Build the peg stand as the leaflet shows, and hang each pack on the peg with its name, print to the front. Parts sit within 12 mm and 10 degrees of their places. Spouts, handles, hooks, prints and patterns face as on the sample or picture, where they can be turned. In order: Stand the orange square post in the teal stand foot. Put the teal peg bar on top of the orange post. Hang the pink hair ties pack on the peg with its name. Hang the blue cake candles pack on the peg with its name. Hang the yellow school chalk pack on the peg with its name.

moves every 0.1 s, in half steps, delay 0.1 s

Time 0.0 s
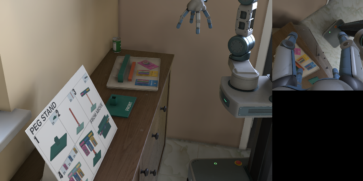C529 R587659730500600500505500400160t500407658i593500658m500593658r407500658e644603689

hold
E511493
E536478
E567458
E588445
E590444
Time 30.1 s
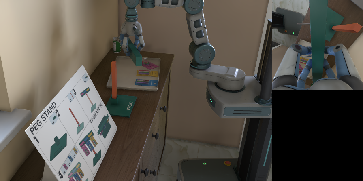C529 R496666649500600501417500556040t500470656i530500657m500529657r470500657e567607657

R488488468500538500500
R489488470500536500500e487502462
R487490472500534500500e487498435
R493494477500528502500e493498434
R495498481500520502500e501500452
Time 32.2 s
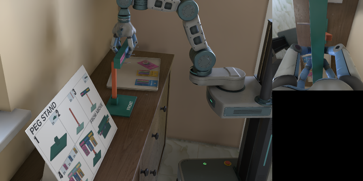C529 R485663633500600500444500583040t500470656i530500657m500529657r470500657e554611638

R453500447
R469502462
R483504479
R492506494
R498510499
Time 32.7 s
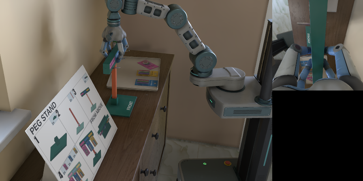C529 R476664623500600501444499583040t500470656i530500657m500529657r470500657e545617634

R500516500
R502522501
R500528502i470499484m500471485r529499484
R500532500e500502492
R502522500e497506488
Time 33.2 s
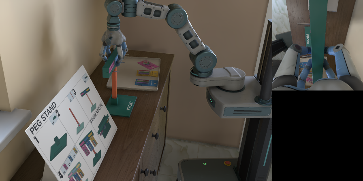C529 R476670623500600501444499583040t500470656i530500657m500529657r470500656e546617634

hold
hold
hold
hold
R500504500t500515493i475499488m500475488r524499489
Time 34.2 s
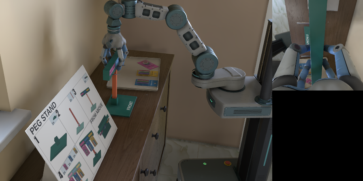C529 R476672623500600501444499583090t500440664i565500664m500549664r434500664e546617633

Rt500477494m500532493
Ri515500489m500518495r485500489
Rr494500495
Rt500498500i503500497
Rt500499500
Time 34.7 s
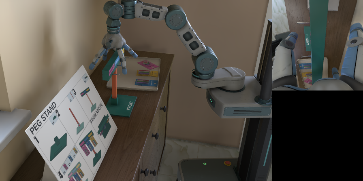C529 R476672623500600501444499583160t500407658i622500639m500593658r377500639e546617633

R500498500t500504500m500496500
R502482508t500512500m500488500
R505464521t500511500i501500500e510488518
R511464549t500511499m500489499e516484531
R516476576t500511499m500490499
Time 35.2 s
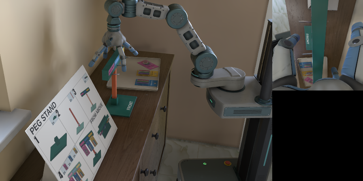C529 R477667626500600501443499582146t500418658i624500638m500583658r376500638e548615636

R517490592t500511500m500489500
R519496598t500512500m500488500
R520498602t500513500m500488500
R520500602t500512500m500488500
R519500600t500512500m500488500
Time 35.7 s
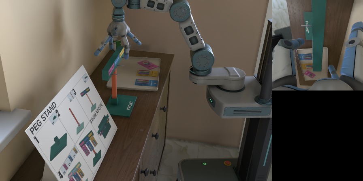C529 R482665652500600501444499583111t500437657i624500638m500566657r376500638e554611649

R519500600t500512500m500488500
R519498600t500512500m500488500
R519498598t500512500m500488500
R517498580t500505500m500488500
R511498557t500504500m500495500
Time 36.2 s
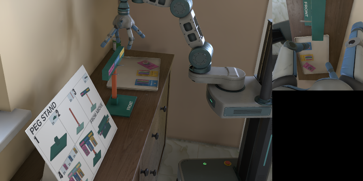C529 R487666678500600501444499583076t500455658i624500638m500549658r376500638e556611661

R505498530t500502500m500495500
Rt500505499i499500501m500495499r501500501
Rt500501500i499500500m500498500r499500500
Ri499500500m500499500
R500498500i501500499
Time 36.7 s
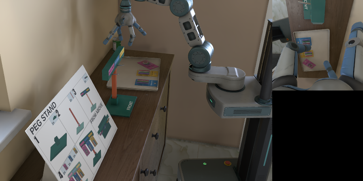C529 R488666683500600501444499583065t500458657i623500639m500542657r376500638e556611663

B492500500
Ri501500500 B477500500
B462500500
B454500500
B453500500
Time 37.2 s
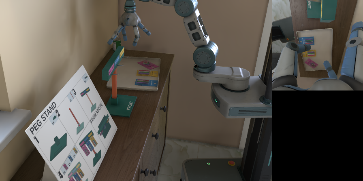C529 R500665684500600501444499583066t500458657i624500638m500543657r376500638e570611664

B460500500
B473500500
B489500500
hold
hold
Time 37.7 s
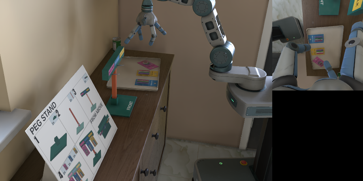C529 R515665685500600501444499583066t500458657i624500638m500543657r376500638e583611664

hold
hold
hold
hold
hold
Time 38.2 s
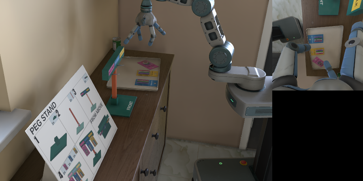C529 R515665685500600501444499583066t500458657i624500638m500543657r376500638e582611664

R500502500
R500510500e500510500
R500524500e500526500
R500540500e500540500
R500552500e500544498
R500556500e500544498
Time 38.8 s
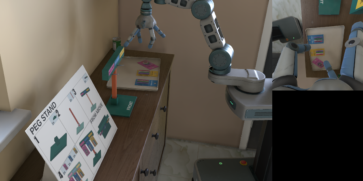C529 R514672685500600501444499583066t500458657i624500638m500543657r376500638e582618664

R500550500e500544500
R500546500e500544500
R502546500e502544500
R502544500e502544500
R500532500e502542501
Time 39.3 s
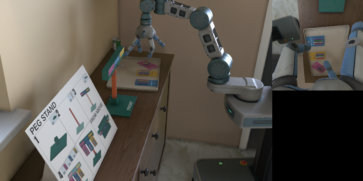C529 R515685685500600500444500583066t500458657i624500638m500543657r376500638e582631664

R500516500e502526501
hold
hold
hold
hold
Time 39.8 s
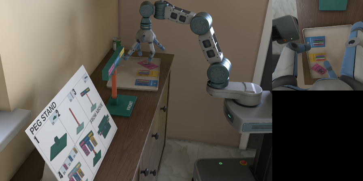C529 R515688685500600501444499583066t500458657i624500638m500543657r376500638e583634664

R501506512500508500500
R502510524500518500500
R503514538500528500500
R503516547500532500500e484514512
R504518552500536500500e483518514
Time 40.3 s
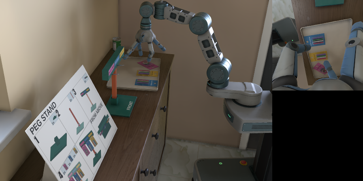C529 R515691691500600500457500590066t500458657i624500638m500543657r376500638e581636666

R504520554500536500500e485520516
R505518556500536502500e488520519
R503518557500536502500e489520521
R503518557500536500500
R503518557500536500500
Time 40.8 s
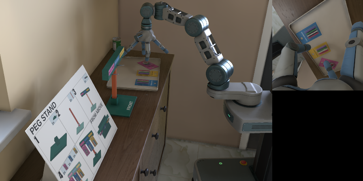C529 R516696705500600500489500599066t500458657i624500638m500543657r376500638e578640672

R503518557500536500500
R503518557500536500500
R503518557500536500500
R503518559502536500500
R503518557502536500500
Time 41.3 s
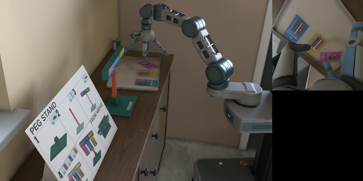C529 R517701721500600500523500597066t500458657i624500638m500543657r376500638e575646681

R503520555500536502500
R503518559500536502500
R505518558500536500500
R502520553500536500500
R502518553500536500500e495524542
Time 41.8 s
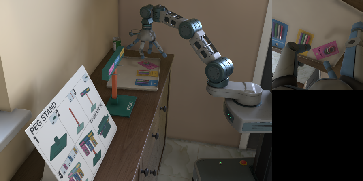C529 R518707735500600500554500584066t500458657i624500638m500543657r376500638e573651691

R504516554500536502500
R504516551500534502500
R502514536500528500500
R502510526500518500500e493528522
R502506516500510500500
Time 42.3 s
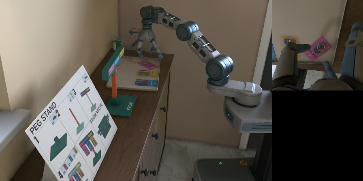C529 R519711748500600500577500564066t500458657i624500638m500543657r376500638e571659700

R499502506
hold
hold
hold
hold
hold
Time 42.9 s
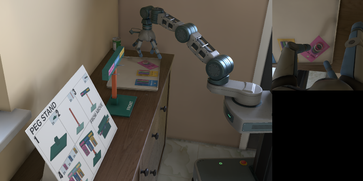C529 R519711749500600500578500562066t500458657i624500638m500543657r376500638e571660701

hold
R500502500
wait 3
R500518498
R500536498
R498546499
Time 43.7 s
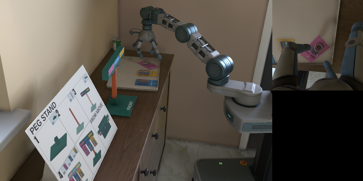C529 R519714749500600500578500563066t500458657i624500638m500543657r376500638e571660700

R500548500e497510488
R500544500e500510490
R500534498e499506494
R500518500e501502496
R500506500e500500498
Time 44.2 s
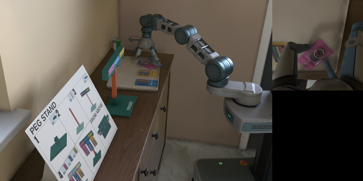C529 R519725749500600500578500562066t500458657i624500638m500543657r376500638e570662699

Re500500498
R500500500t500505500m500495500
hold
Rt500505500m500495500
Rt500505500m500495500
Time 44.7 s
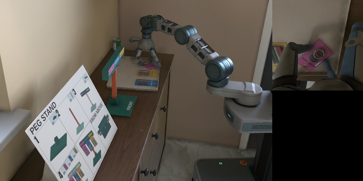C529 R519725749500600500578500562059t500461657i624500638m500540657r376500638e570662698

Rt500505500m500495500
Rt500505500m500495500
Rt500501500m500498500
Rt500504498i498500502m500493498r502500502
Ri495500505r505500505
Ri493500506r507500506
Ri494500505r507500506
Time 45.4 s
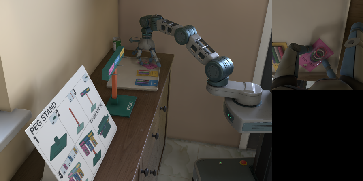C529 R519725749500600500578500562052t500465657i621500641m500536658r378500640e570662698

Ri495500504
Ri495500504r505500504
R500498500i495500504r503500502
R500478500500498502500
R501458498501496504500i499500500
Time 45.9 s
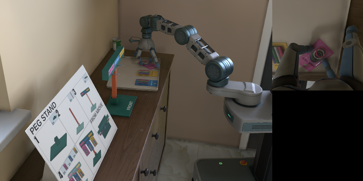C529 R519725749500600500578500563052t500465657i613500647m500536658r386500647e571661698

R506456488504484507500i502500499r503500502
R511470479505472511500r505500503
R512478473505464513500
R514480474505464513500r504500503
R513482474505464513500
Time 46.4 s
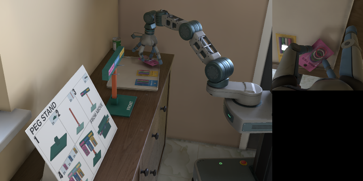C529 R521716745491600503563503578052t500465657i614500647m500536658r391500649e578650691

R509480469508464515500
R509480467508466515500e530476454
R508482465509466512500r498500499e526478453
R508484463511466512500
R508484463511466512500r497500498
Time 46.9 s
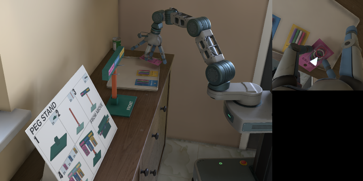C529 R523711736477597505533503594052t500465657i614500646m500536658r391500650e586642679

R507484461511466512500r496500497
R505484460513466511500
R502484456513466511500
R502484454515466511500
R502486454517466512500
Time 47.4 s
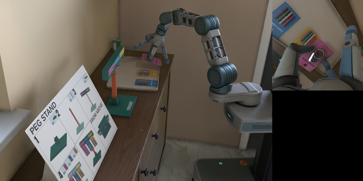C529 R524707726464593507502493600052t500465657i614500646m500536658r387500647e593636666

R501486452517468512500
R501486451517468510500
R499486451517468510500
R498486449519468512500
R498486447521470511500
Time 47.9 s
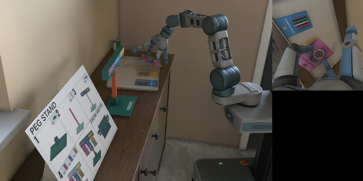C529 R524703713451587510474475593052t500465657i614500646m500536658r387500647e600632652

R498488447521470510500
R496488448521470510500
R494488446523472511500
R493488442525472511500
R495490442525472511500
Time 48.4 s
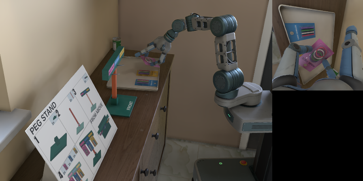C529 R522699698440579512454453576052t500465657i614500646m500536658r387500647e607629639

R493490444525474511500
R493490442527474510500
R492490438527474508500
R490492441527474508500
R488492441529476510500
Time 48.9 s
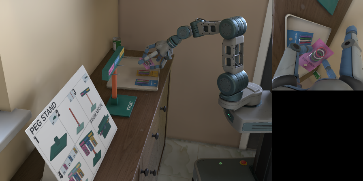C529 R520696682430570514443433548052t500465657i614500646m500536658r387500647e615627627

R488492439529476510500
R489492437529478510500
R488492439531478509500
R488494439531478509500
R486494440531480509500
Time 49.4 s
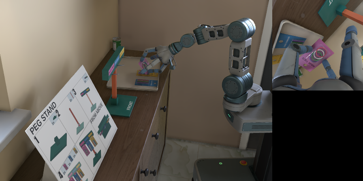C529 R516694666421559516443419515052t500465657i614500646m500536658r387500647e622627618

R486494440531480509500
R484494438533482509500
R484494440533482509500
R484494438535482508500
R484494440535484508500
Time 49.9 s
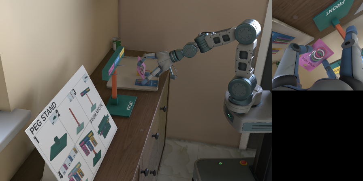C529 R512692650413547517451416480052t500465657i614500646m500536658r387500647e626627614

R484496440535486508500
R482496441535486508500
R481496443535488508500
R481496443535488508500
R481496443535488508500e484512483
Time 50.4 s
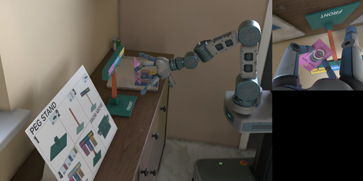C529 R507691634408534519462424447052t500465657i614500646m500536658r387500647e625627610

R481498443537490510500e482514477
R481498445537492508500
R479498443537492508500
R478498448537492508500
R477500446537494510500
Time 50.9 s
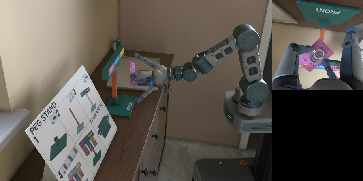C529 R501690619404520519473445421052t500465657i614500646m500536658r387500647e618631604

R478500448537494510500
R478500450537496508500
R477498454539498507500
R476500452539498507500
R476502452537498508500
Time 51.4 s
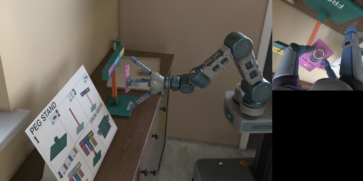C529 R495689605402506520479475406052t500465657i614500646m500536658r387500647e609639595

R478500458535500508500
R482500467529500508500
R486500476520500506500
R493500487511500504500
R497500495
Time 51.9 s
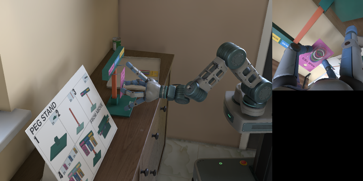C529 R490689596402495519481498402052t500465657i614500646m500536658r387500647e603646588

R500500500502500501500
R500500500
hold
hold
hold
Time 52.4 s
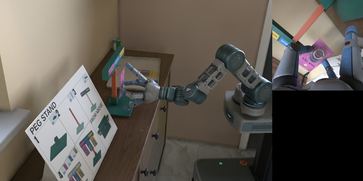C529 R490689596402494519481500402052t500465657i614500646m500536658r387500647e602646588

R488502503500498500500
R477504505
R469506507
R472508504501498498500
R475508506
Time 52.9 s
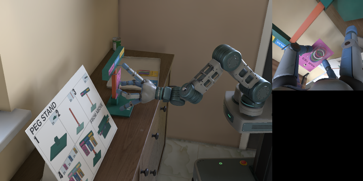C529 R485690596402494519481500402052t500465657i614500646m500536658r387500647e599647589

R475508506500500500500
R484506502
hold
hold
hold
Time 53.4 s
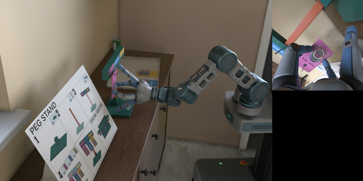C529 R481691597402495518482501402052t500465657i614500646m500536658r387500647e595649590

hold
R500502502
R500504502
R500506500
R500504500r499500499
R500502500t500501499i503500498m500497498r496500497
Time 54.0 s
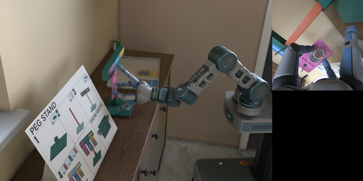C529 R481692597402495518482501402052t500465657i614500646m500536658r387500647e594649589

R500502502t500496500i506500495m500502499r494500495
R500504500t500493501m500506500r491500492
R500504500t500493501i506500495m500507501r492500493
R500504500i505500495
Rm500503500
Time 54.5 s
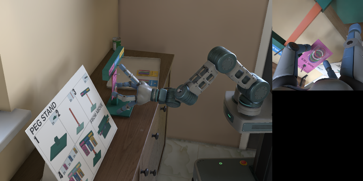C529 R481693597402495518482501402065t500458658i621500641m500542658r377500639e594650589

R500504500
R502502500
R518486498
R539472499499500496500
R561470516497500486500e573444522
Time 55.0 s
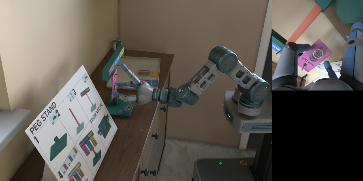C529 R485691597402496518482501402067t500457658i624500639m500543658r376500638e598647589

R575480538496500474500
R581490557494500466500
R577500566495500462500
R571506574495500460500
R565506577493500461500
